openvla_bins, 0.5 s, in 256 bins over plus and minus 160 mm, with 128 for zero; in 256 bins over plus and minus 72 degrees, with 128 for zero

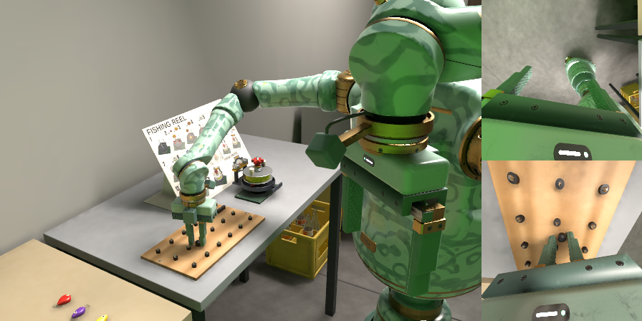R -119 218 1174, 4 93 38, 97 6 -24, 22. L 151 95 463, 4 92 38, -29 -35 89, 110. Base. Camera 670, -4 -92 -38

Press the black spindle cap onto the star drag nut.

128 130 129 128 128 129 0 128 128 128 128 128 128 255 128 128 128
